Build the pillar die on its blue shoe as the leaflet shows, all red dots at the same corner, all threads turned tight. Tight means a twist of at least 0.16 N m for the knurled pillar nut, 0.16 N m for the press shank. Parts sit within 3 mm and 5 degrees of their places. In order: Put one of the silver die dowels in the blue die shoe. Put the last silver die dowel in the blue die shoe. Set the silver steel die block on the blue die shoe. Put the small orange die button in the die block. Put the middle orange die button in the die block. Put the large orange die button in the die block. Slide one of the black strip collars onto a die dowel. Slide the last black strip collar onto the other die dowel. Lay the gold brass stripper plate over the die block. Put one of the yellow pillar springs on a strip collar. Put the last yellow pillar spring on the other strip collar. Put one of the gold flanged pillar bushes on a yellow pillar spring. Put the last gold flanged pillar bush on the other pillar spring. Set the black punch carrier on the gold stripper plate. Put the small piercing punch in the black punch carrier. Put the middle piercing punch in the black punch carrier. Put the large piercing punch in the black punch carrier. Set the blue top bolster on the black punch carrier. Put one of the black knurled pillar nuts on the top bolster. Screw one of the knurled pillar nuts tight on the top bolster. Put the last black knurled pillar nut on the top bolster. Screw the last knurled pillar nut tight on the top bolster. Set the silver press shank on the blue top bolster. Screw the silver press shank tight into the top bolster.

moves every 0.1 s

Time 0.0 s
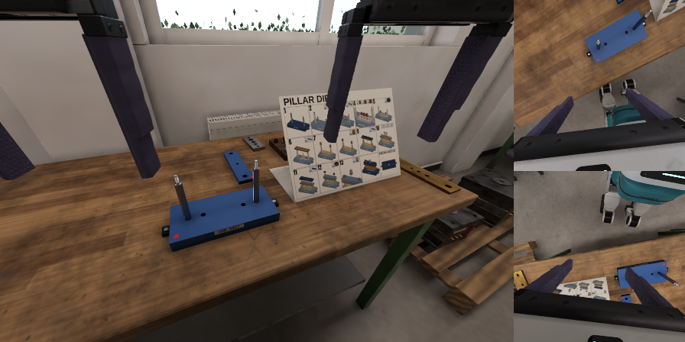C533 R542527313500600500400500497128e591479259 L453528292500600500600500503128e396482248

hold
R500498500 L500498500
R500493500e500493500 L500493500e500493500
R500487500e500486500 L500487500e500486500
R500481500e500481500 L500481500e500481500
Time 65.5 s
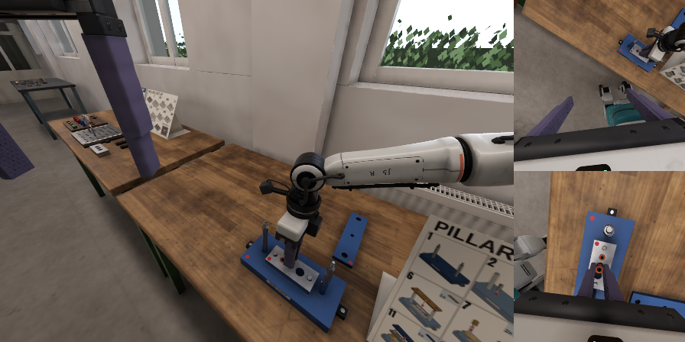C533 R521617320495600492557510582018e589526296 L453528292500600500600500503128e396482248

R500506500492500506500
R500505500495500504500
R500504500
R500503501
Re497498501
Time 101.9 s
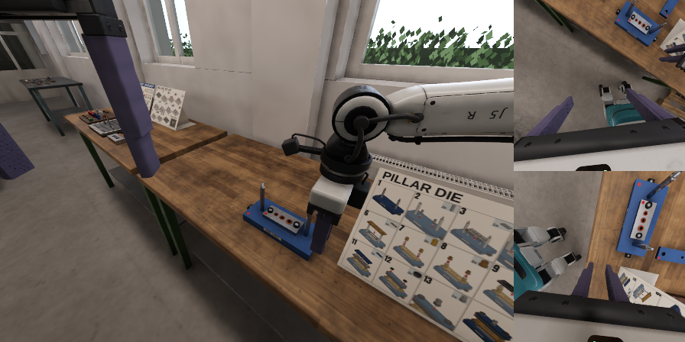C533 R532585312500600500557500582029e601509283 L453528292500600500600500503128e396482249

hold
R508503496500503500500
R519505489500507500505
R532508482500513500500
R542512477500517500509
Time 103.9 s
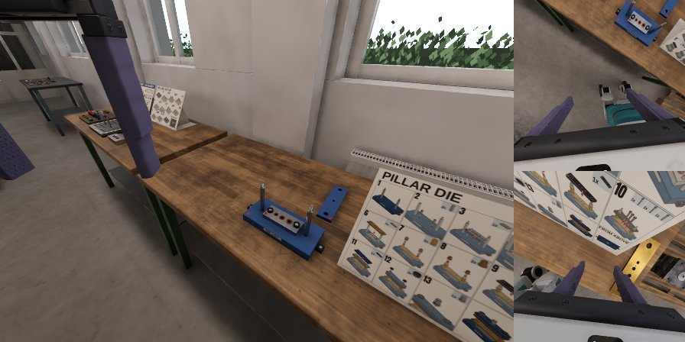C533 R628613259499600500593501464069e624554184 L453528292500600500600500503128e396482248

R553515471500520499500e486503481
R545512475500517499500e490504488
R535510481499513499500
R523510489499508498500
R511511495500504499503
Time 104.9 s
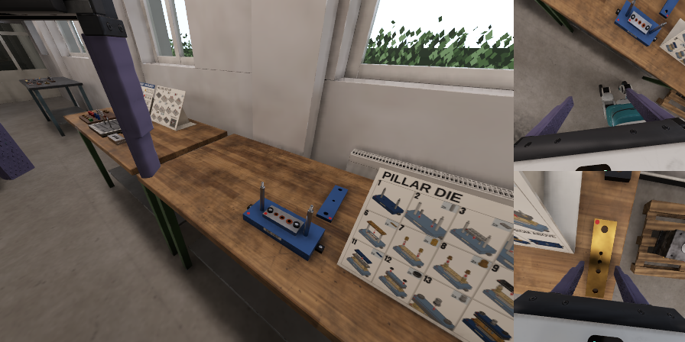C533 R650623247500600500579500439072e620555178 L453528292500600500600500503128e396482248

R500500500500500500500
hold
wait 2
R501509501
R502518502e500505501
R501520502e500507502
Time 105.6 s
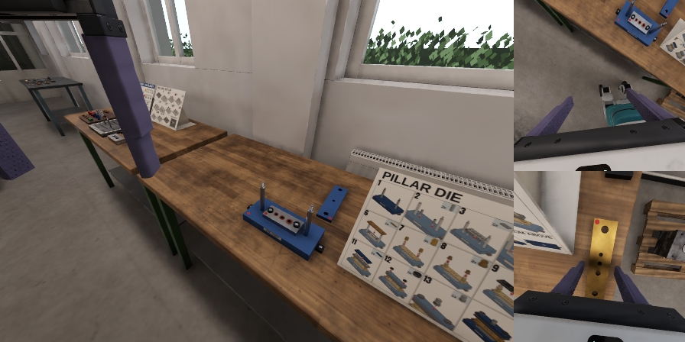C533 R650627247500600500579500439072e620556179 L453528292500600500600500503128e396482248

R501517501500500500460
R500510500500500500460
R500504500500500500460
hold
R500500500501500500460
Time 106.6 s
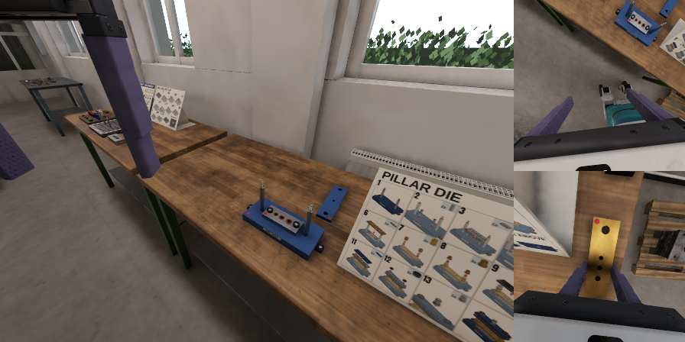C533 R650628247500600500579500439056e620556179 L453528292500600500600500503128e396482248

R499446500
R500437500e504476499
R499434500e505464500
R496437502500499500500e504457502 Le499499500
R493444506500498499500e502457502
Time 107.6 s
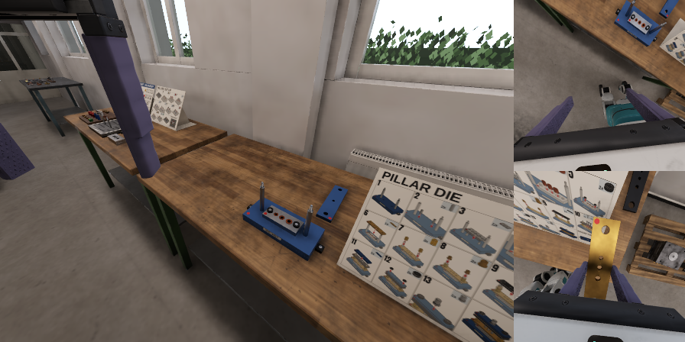C533 R635582257501600499588499452056e624527184 L453528292500600500600500503128e396482248

R447498535501484501500e518501532
R446500536500483501500e523509541
R446500536500483501500
R447500537501484501500
R447499538501484500500
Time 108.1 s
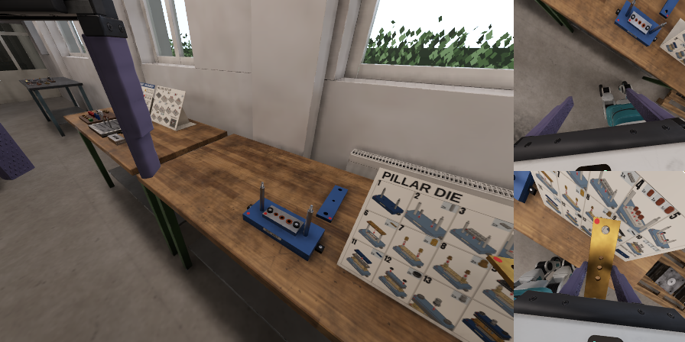C533 R606583277500600500598500482056e635531210 L453528292500600500600500503128e396482248

R448499539500483500500
R449500541500483501500
R449500542501483501500e486528585
R449500542501483501500e477514576
R451498543501483501500e473497565
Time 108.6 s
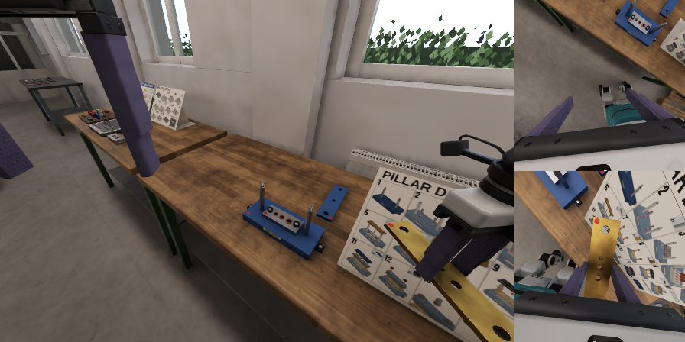C533 R578584298500600499599500514056e631546256 L453528292500600500600500503128e396482248

R452499544501484501500e471485556
R454499546501484500500e469478548 Le500501500
R455499547501483500500e465476544
R456499549502483501500e461477540
R457499550502484501500e459485536
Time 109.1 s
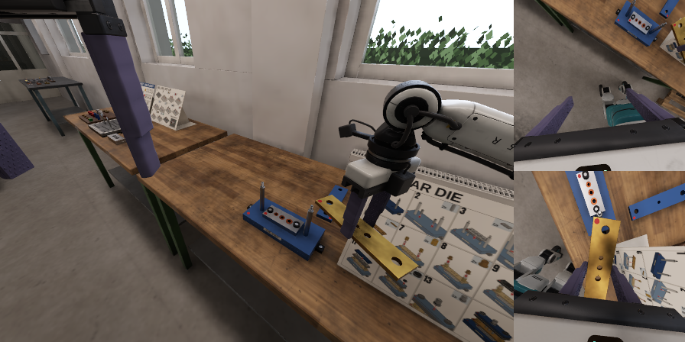C533 R553585323501600499590500544056e612536283 L453528292500600500600500503128e396482248

R458498550501484501500e453492535
R458499550501483501500e449496532
R459499551502483501500e445495528
R460499549502484501500e444496522
R465498543502487501500e446495516
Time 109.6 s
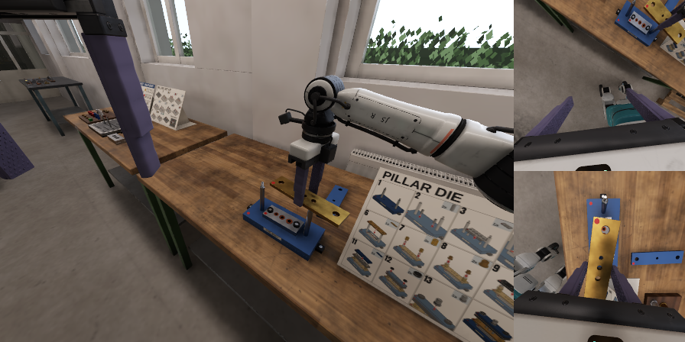C533 R530586350500600498572501570056e582533299 L453528292500600500600500503128e396482248

R472498535502489500500e451495510
R482500524502492500500e467497504
R491502514502496500500e482499502
R498503507e493502501
R500503503e499502500
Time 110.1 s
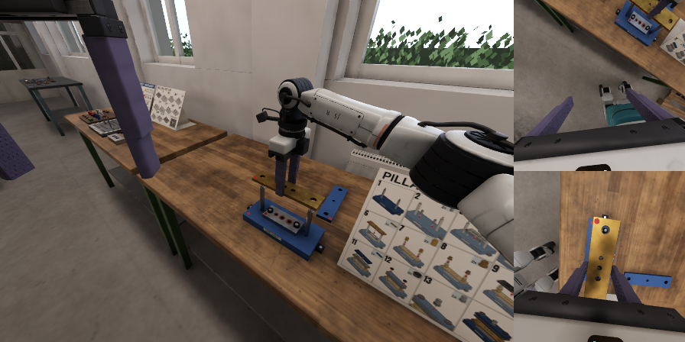C533 R520589361501600500563500578056e566533302 L453528292500600500600500503128e396482248

R501502501e501501500
R501500499e502500500
Re501499500
hold
R500496500
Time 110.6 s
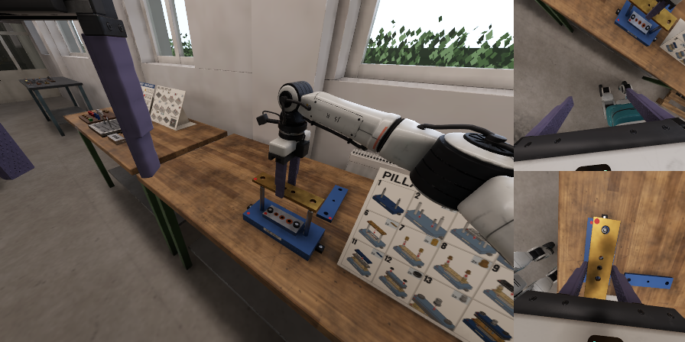C533 R521590361500600500563500578056e566534302 L453528292500600500600500503128e396482248

hold
R500498500
R500504500500499500500
R500511501
R500513501500499500500
R500511500
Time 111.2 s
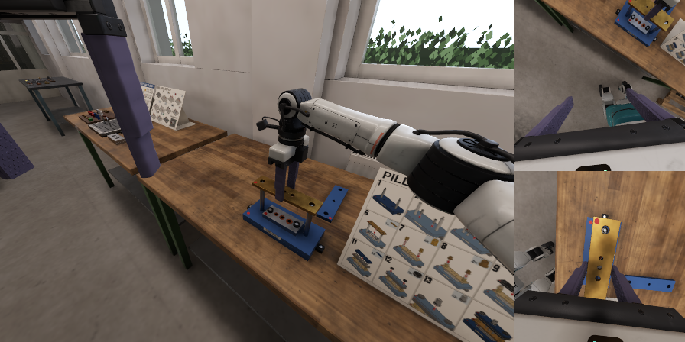C533 R521594362500600500562500578056e566536303 L453528292500600500600500503128e396482248

R500513499
R500517499
R500527500
R500531500
R500530500
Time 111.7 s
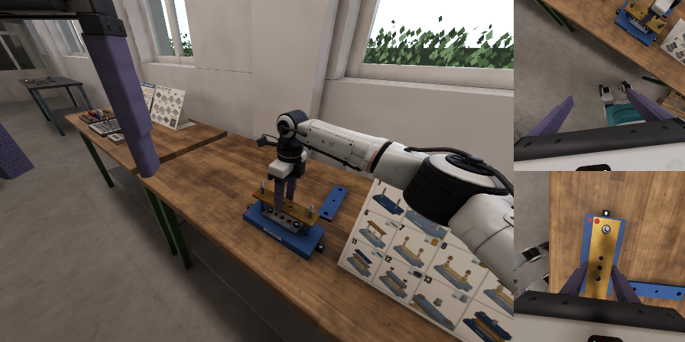C533 R521608362500600500562500578056e567543303 L453528292500600500600500503128e396482248

R500526500
R500518500
R500508500
R500500500
hold
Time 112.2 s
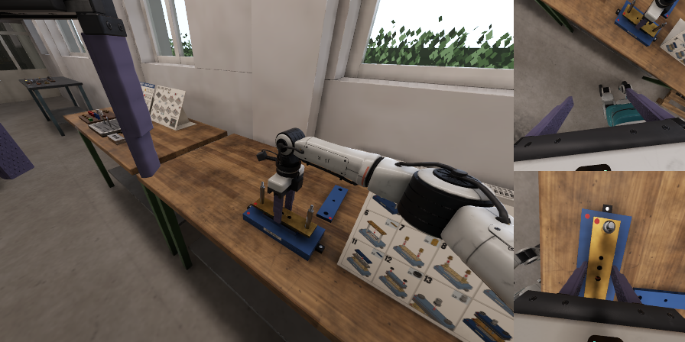C533 R521618362500600500562500578056e567548303 L453528292500600500600500503128e396482248

hold
R500500500500500500510
hold
hold
hold
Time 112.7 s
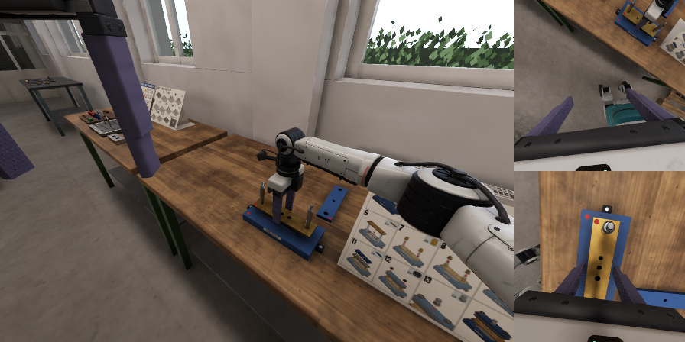C533 R521618362500600500562500578066e567548303 L453528292500600500600500503128e396482248

R500499499
R500493499
R500484499
R500475500
R500470500
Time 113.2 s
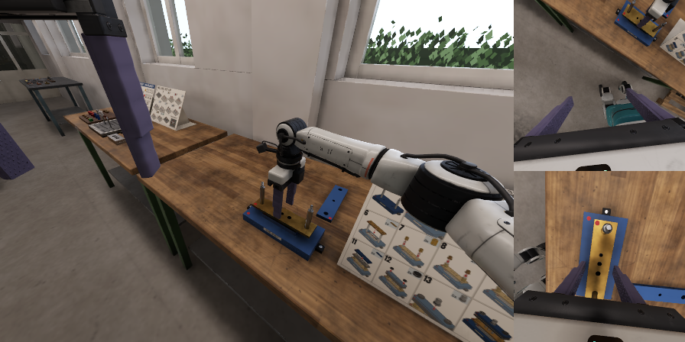C533 R521611362500600500562500578066e567544303 L453528292500600500600500503128e396482248

R500474500
R500482499
R500491500
hold
hold
B501500500
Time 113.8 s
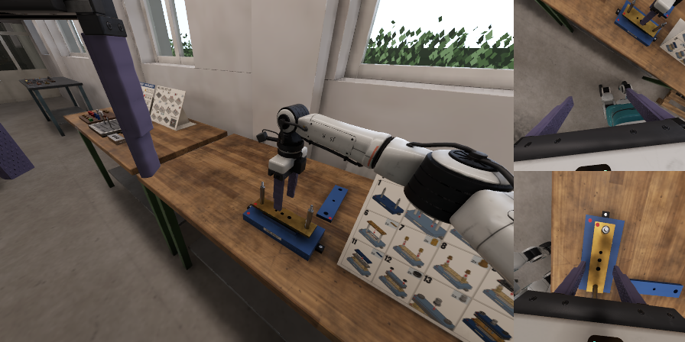C533 R521603362500600500562500578066e567540303 L453528292500600500600500503128e396482248

B509500500
B522500500
B537500500
B548500500
B555500500
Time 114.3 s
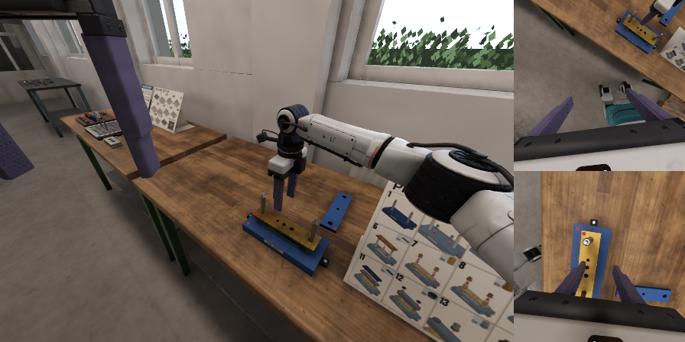C532 R521603362500600500562500578066e567540306 L453528292500600500600500503128e396482252

B557500501
B554500501
B546500500
B534500500
B520500500
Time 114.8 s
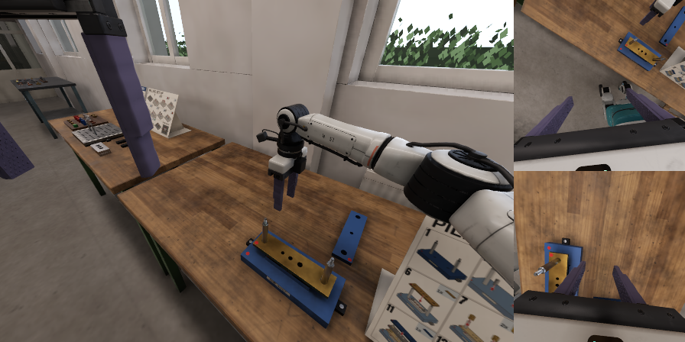C533 R521603361500600499562500578066e567540302 L453528292500600500600500503128e396482248

hold
hold
hold
hold
hold
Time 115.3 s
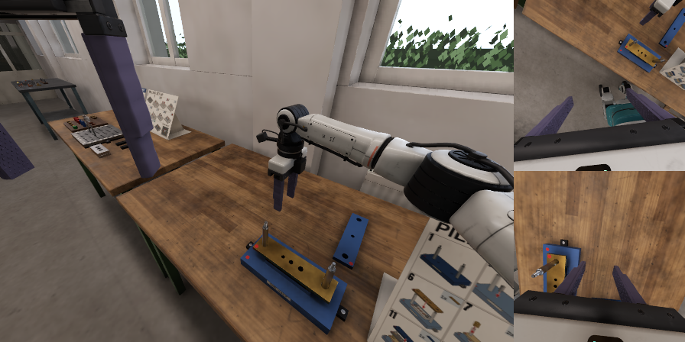C533 R521603362500600500562500578066e567540303 L453528292500600500600500503128e396482249

hold
hold
R510500498
R522501496500500500497
R536501494
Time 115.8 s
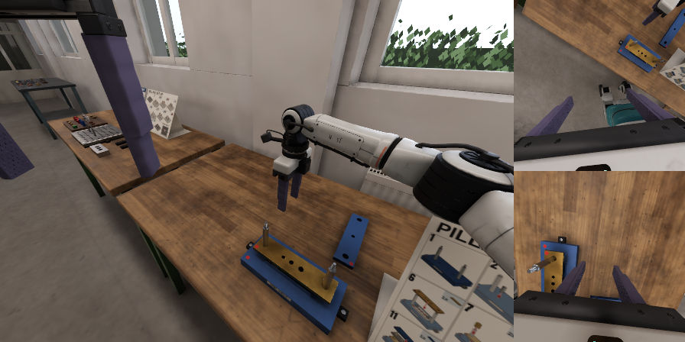C533 R525603361501600500562500578066e572540302 L453528292500600500600500503128e397482248

R547501492
R557501490499499500500
R562502489
R563502488499499500496
R563502488500499500493
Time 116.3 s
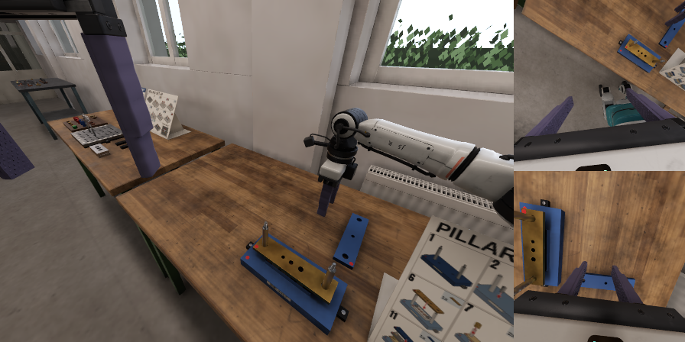C533 R556604356500600500561500579059e597542294 L453528292500600500600500503128e396482248

R563501488
R563501487
R562502484499499500500
R562502481499499500496
R561501478
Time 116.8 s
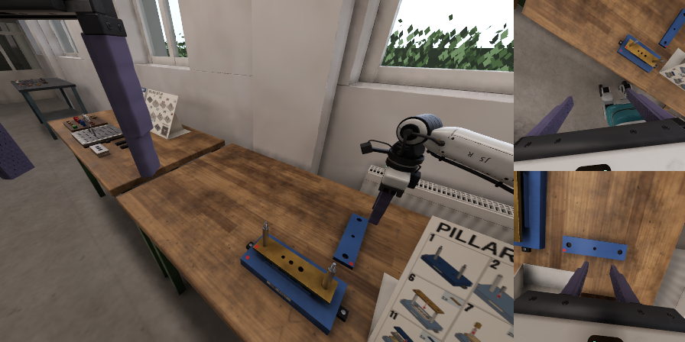C533 R590605348500600500560500580052e617542278 L453528292500600500600500503128e396482248

R559501475500500499497
R557502472
R556502470499499500500
R555502467
R554502464499499500495
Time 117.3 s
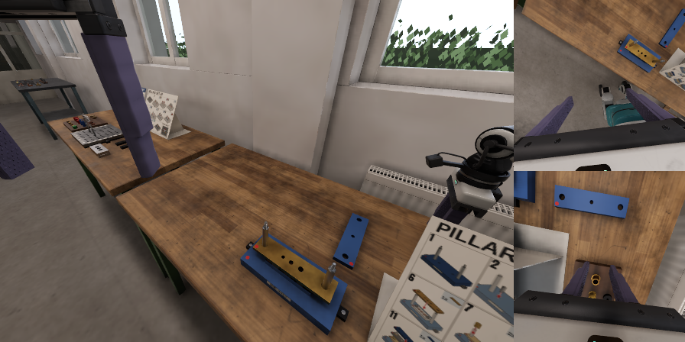C533 R619605335500600500559500581049e631543258 L453528292500600500600500503128e396482248

R551501461
R549501459
R548502457
R547502456500499499496
R546501455
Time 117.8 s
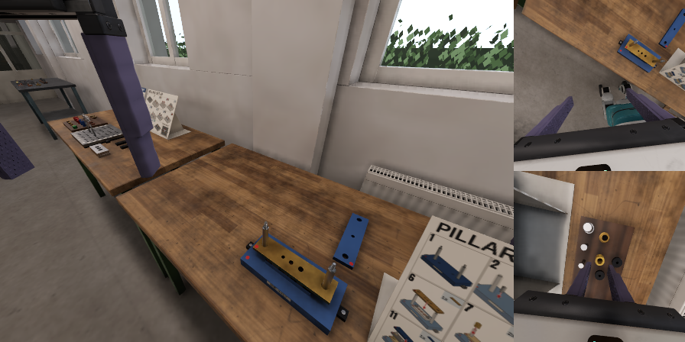C533 R646606312500600500558500581040e637542236 L453528292500600500600500503128e396482248

R545501455
R545502456
R543502458500500500496e501499476
R536501464e500501482
R527501472499499500500e500501488
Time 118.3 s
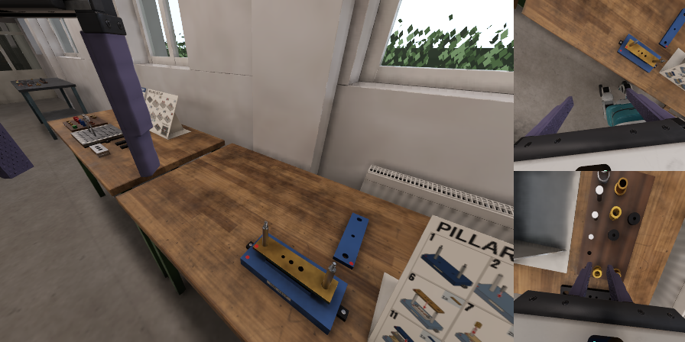C533 R672607287500600501557500582036e637540220 L453528292500600500600500503128e396482248

R517505483
R509508492
R503508497
R501506499
R500504500
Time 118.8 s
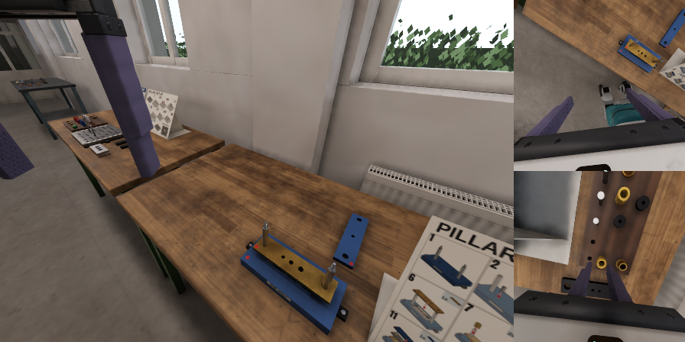C533 R677610282500600500557500582036e637540219 L453528292500600500600500503128e396482248

hold
hold
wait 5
R500500499
hold
hold
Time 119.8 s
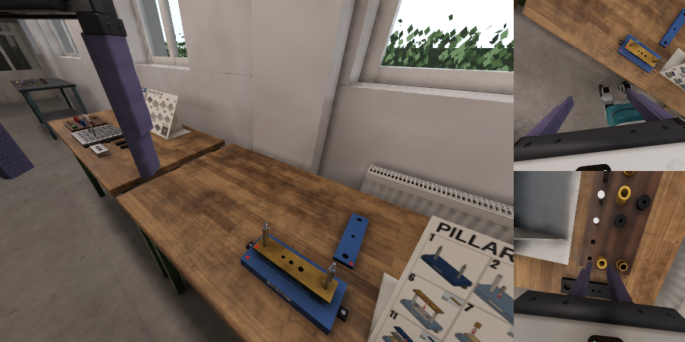C533 R677611282500600500557500582036e637540218 L453528292500600500600500503128e396482248

hold
R500507503
R501514504
R501518504
R501519502
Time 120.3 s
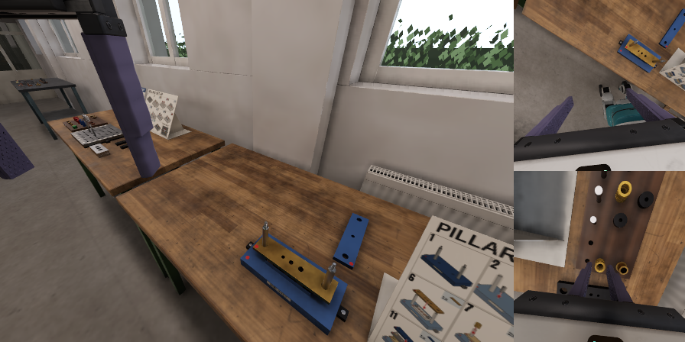C533 R677617283500600499557501582036e637541220 L453528292500600500600500503128e396482248

R500517501
R500513500501500500464
R500508500
hold
R500500500
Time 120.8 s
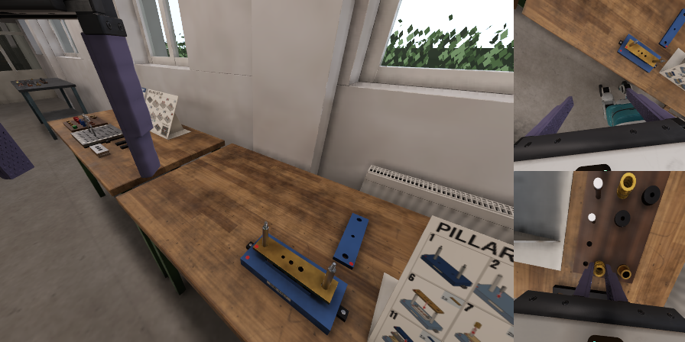C533 R677622284500600500557500582025e637541221 L453528292500600500600500503128e396482248

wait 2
R500498500
R499489501
R497479502
R491471505
R484467511
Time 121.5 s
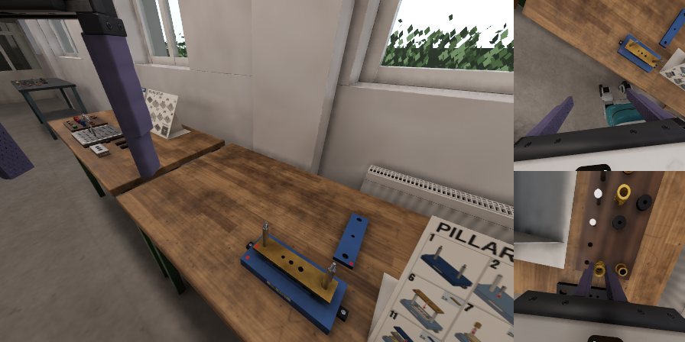C533 R675614285500600501557499582025e637540220 L453528292500600500600500503128e396482248

R472470519
R461478526
R453486531
R448490534
R446492536
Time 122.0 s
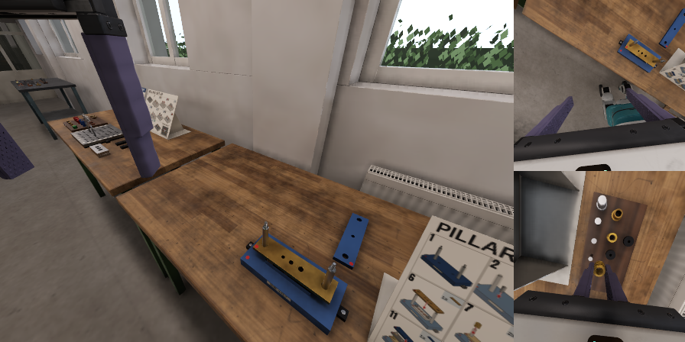C533 R654602299501600500557499582025e638540225 L453528292500600500600500503128e396482248

R445492536
R445492535
R445492534
R444492532e493498538 Le500500500
R442492530
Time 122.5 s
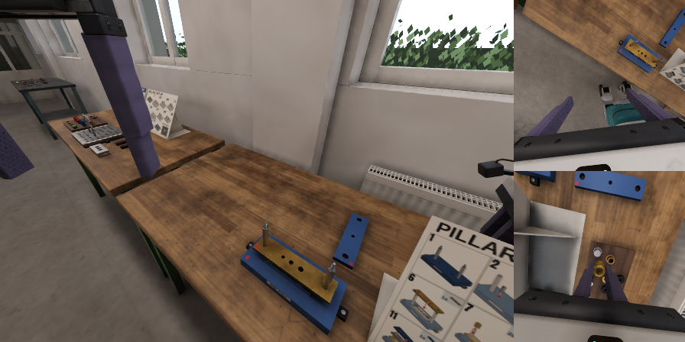C533 R623598317500600500557500582025e635541244 L453528292500600500600500503128e396482248

R441491528
R440493524
R439492521
R438491518
R437491515e476494539
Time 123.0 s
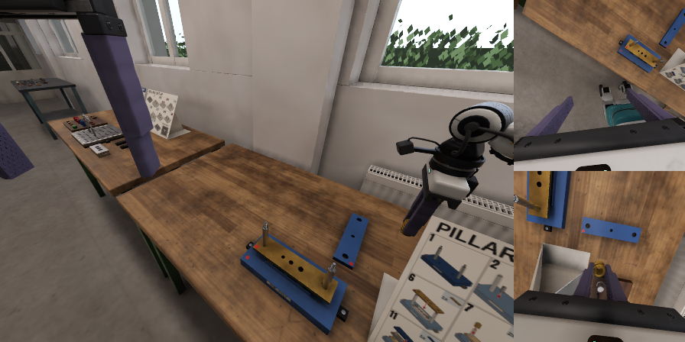C533 R590594330500600500557500582025e626540266 L453528292500600500600500503128e396482248

R436492512e474493537
R435492509e471494536
R435492506e469496534
R436492504e466494532
R436493501
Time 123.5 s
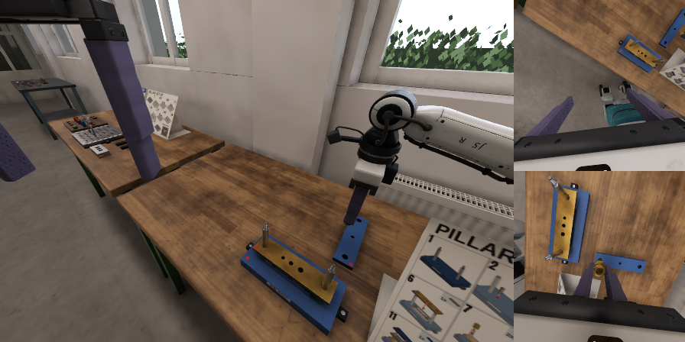C533 R555590334500600500557500582025e610537285 L453528292500600500600500503128e396482248

R435492500
R435491500
R435492500
R437492500
R445493499
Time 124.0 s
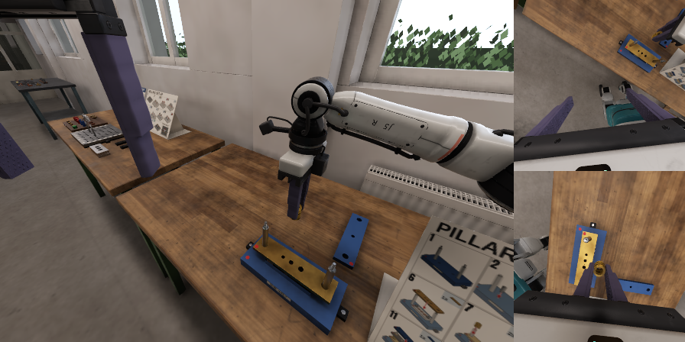C533 R520585334500600500557500582025e584533299 L453528292500600500600500503128e397482248

R455495499
R470499500
R483503500
R493506500
R498507500
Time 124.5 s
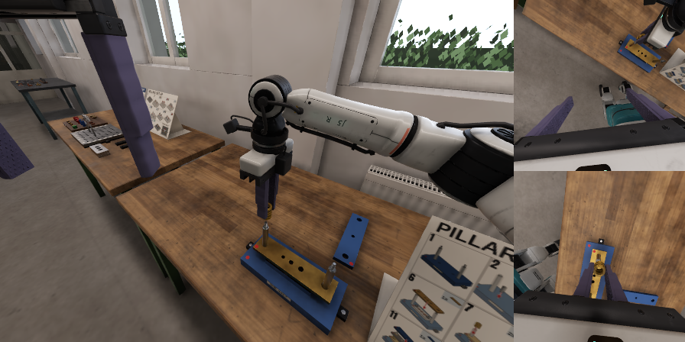C533 R505585333500600500557500582025e571532302 L453528292500600500600500503128e396482248

R500505501
R501503500
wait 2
R500500500
hold
R500501500
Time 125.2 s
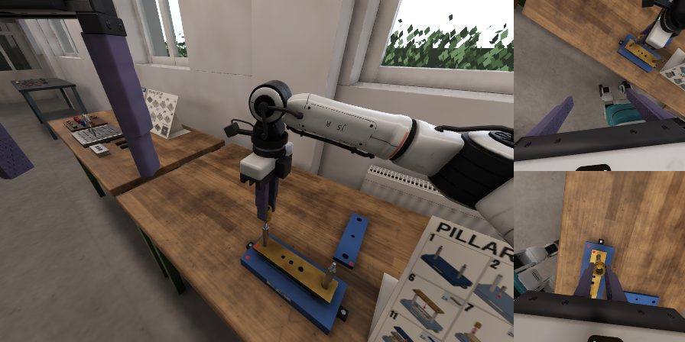C533 R505587333500600500557500582025e572533302 L453528292500600500600500503128e396482248

R500507498
R500513497
R500515498
R500515499
R500515500
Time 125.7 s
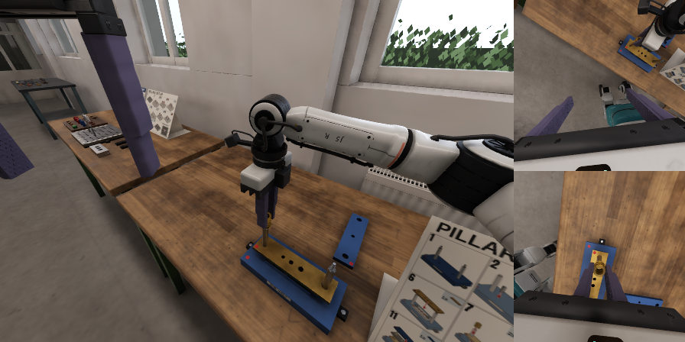C533 R505592333500600500557500582025e573536302 L453528292500600500600500503128e396482248

R500516500
R500523500
R500531500
R500532500
R500529500
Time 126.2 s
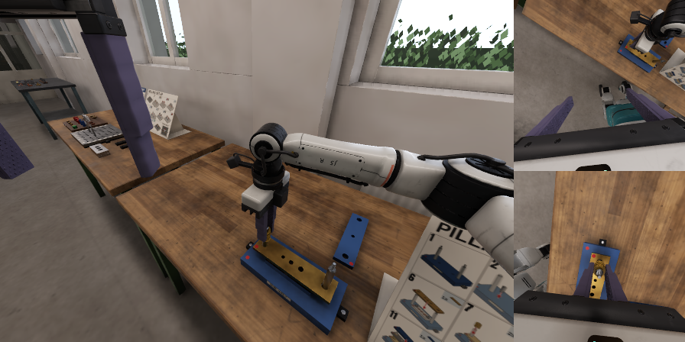C533 R505607333500600500557500582025e573543302 L453528292500600500600500503128e396482248

R500520500
R500511500
R500504500
hold
hold
R500501500500500500510
